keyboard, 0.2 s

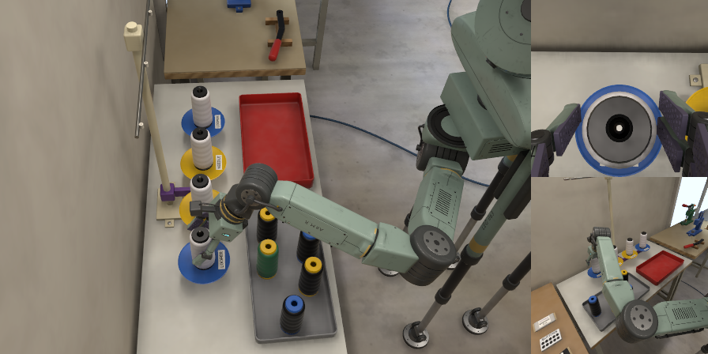R -123 1079 591, -52 85 -4, -8 0 100, 72. Camera 1249, 2 81 58, 100 -2 0

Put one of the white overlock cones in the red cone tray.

> x39
